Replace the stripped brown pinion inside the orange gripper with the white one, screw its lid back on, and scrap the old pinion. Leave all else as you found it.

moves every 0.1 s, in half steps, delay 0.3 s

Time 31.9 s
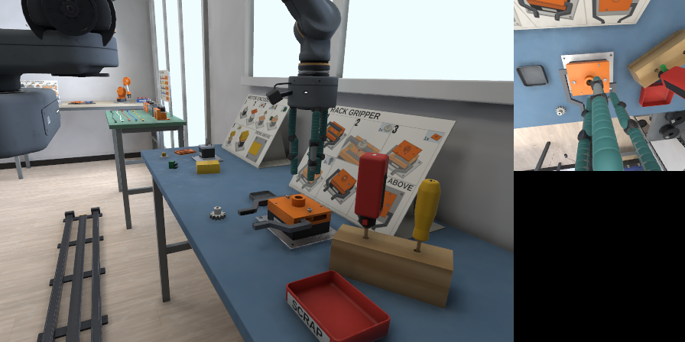C516 R525552420500600499591500459045e487440401

R500534500
R500526500
hold
hold
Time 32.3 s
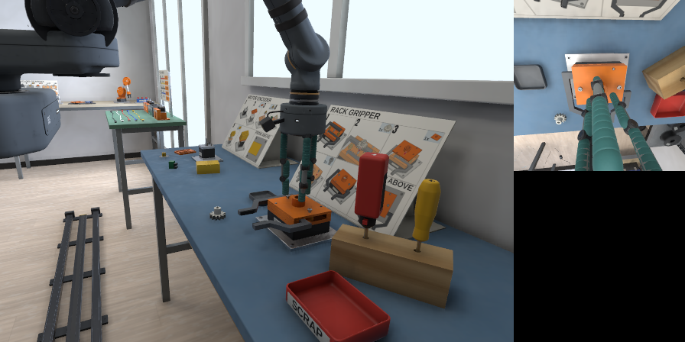C516 R523564422499600500592501462045e490447404

R500500500
R500500500500500500476
R500500500
hold
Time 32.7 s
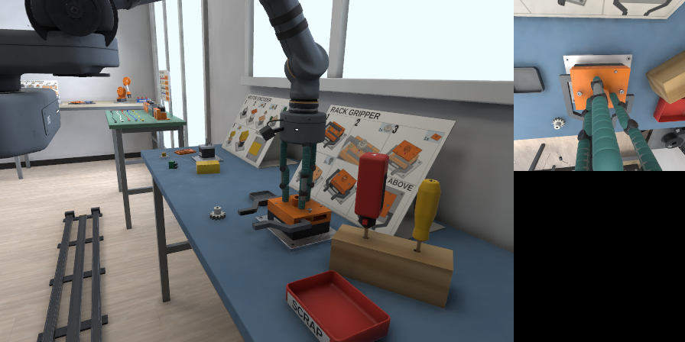C516 R523566422499600500592501462045e490448404

hold
R500500500
hold
hold
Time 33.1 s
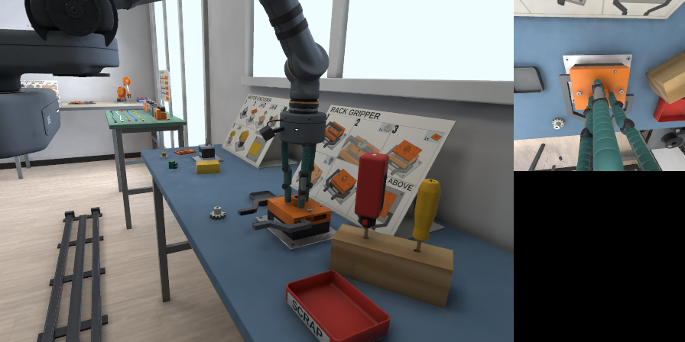C516 R524566422499600500592501462031e490448404

hold
hold
hold
R499488501
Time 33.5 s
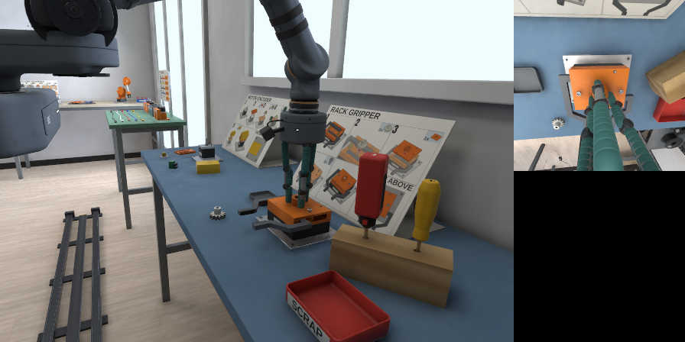C516 R524566422499600500593500462030e490448404

R499474501
R499462501
R497456503
R491464516500500500500
R484476534
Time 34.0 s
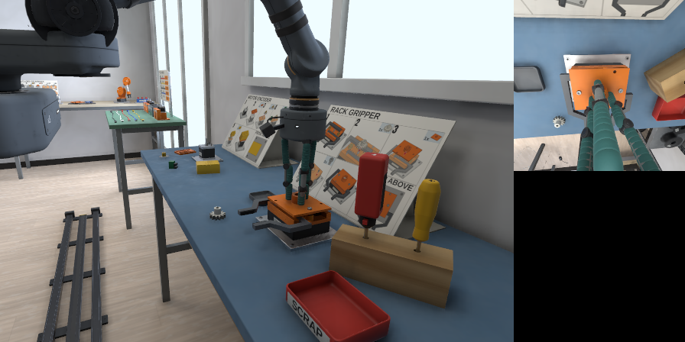C516 R523563422500600500592500462030e489444403

R474492560
R465506579
R457514588
R456516589
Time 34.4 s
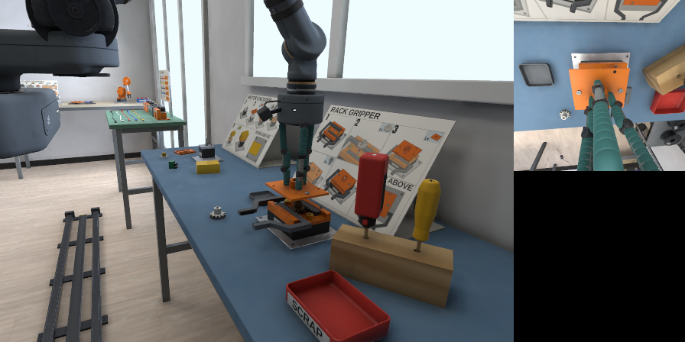C516 R521556428500600500592500462030e485441407

R457518590
R457522588
R460524587
R459528589
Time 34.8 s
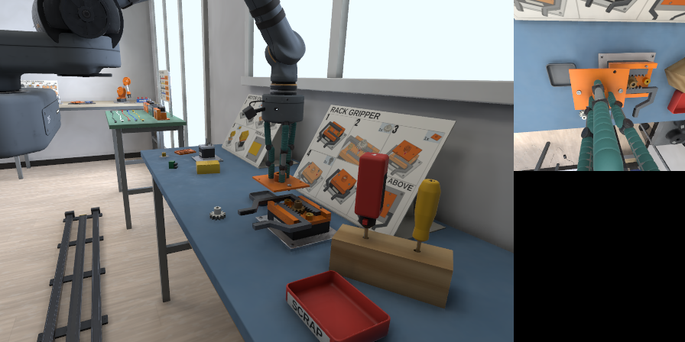C516 R512559447500600500592500462029e479445422

R457530588
R459530586
R459530586
R460530585
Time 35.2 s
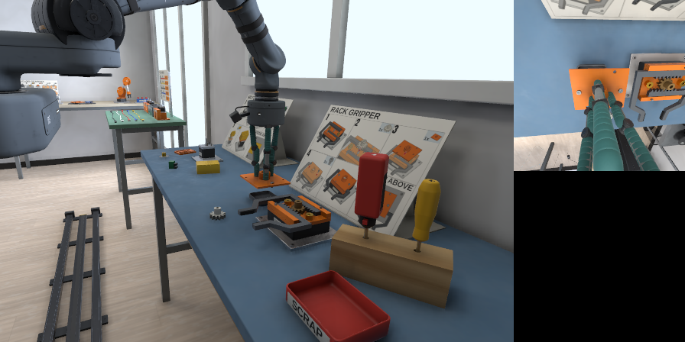C516 R503565466499600499592500462029e473453436

R467534570
R475538553
R488536529
R496528510
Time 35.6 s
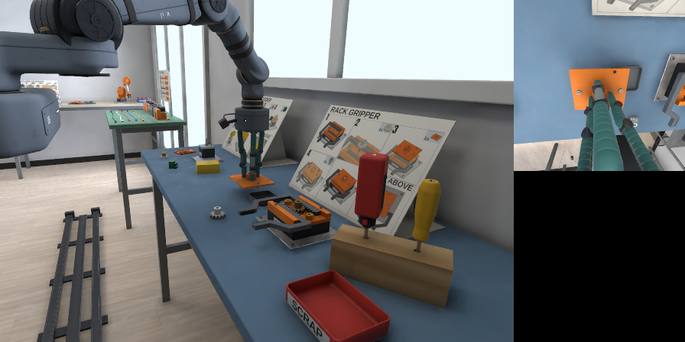C516 R494572485499600499592500462029e466464447

R501522501
R500516500
hold
R500502500
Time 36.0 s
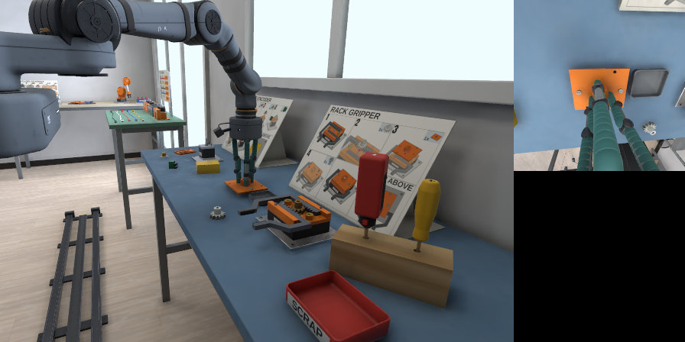C516 R491579490500600500592500462029e465471450

hold
hold
R500500500500500500512
hold
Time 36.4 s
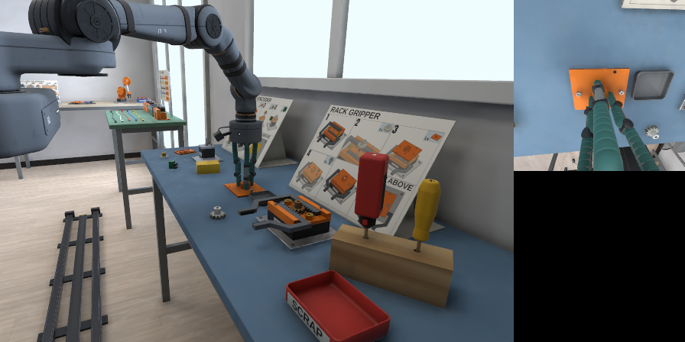C516 R491581490500600500592500462029e465472450

hold
hold
hold
hold
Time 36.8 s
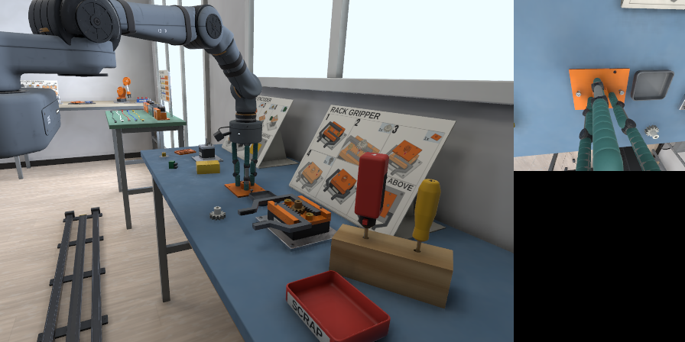C516 R491581490500600500592500462042e465472450

R500484500
R501466499
R502454494
R506450484500502500492
R519458461500508500500
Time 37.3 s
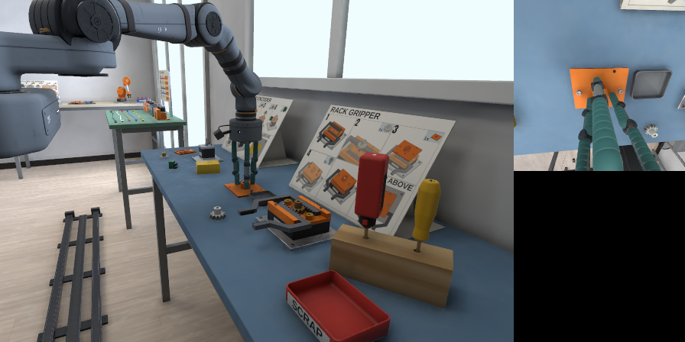C516 R491577490500600500592500462042e465469450

R533468436499514501500
R539476420499516501500
R541478414500518500500
R541478411500518500500
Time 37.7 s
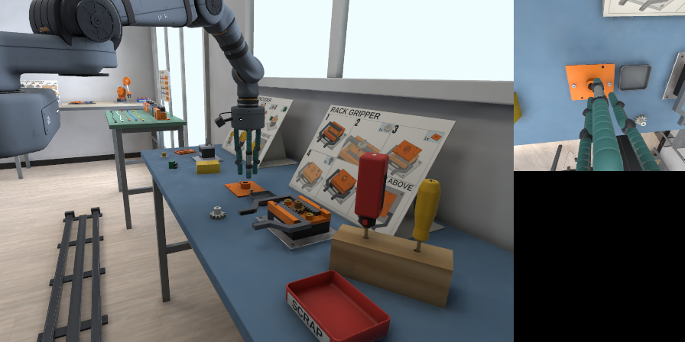C516 R495568482500600500590500457034e468458444

R541478411499518501500
R543478412499518501500
R543478412499518501500
R541478411499516501500
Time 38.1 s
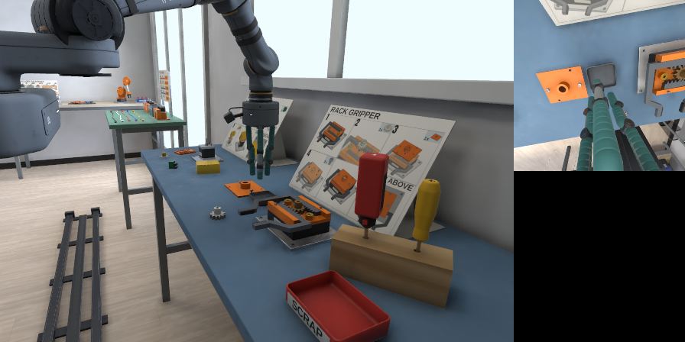C516 R504563463500600501584500445034e475449431

R541478411499516501500
R543478412499518501500
R541480414497518500500
R539484420499516499500
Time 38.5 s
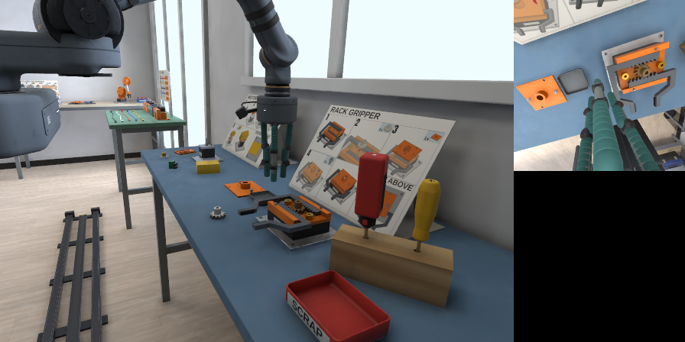C516 R513558443500600501576501435034e481442417

R533490433500514500500
R523504453500510500500
R513516474
R504514490497502500500
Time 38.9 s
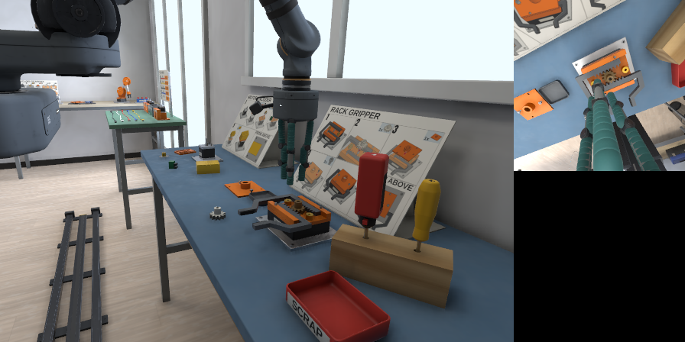C516 R522554426500600501567501426034e485439405

R501504499
hold
hold
R501514499501502499500
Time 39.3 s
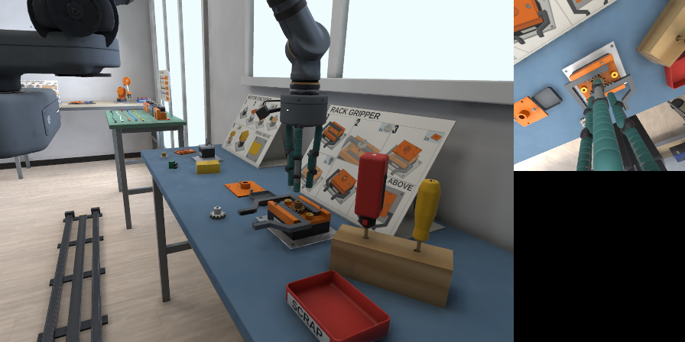C516 R523557422500600500565500424034e487441403

R503530500
R501540499500502500500
R501540499
R500534500
